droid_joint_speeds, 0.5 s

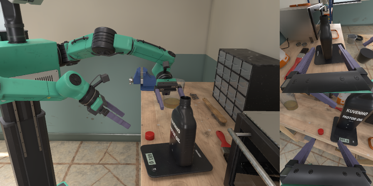R joints 96 17 -108 109 52 -35 -127, 465 190 125, 34 66 -67, 89 -46 0, 80. L joints 111 2 116 78 -53 -96 66, 570 347 166, 75 -55 -37, -59 -81 0, 80. Torso joints 767. Camera 987 -247 491, -66 66 -36, 70 71 1

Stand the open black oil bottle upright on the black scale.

done
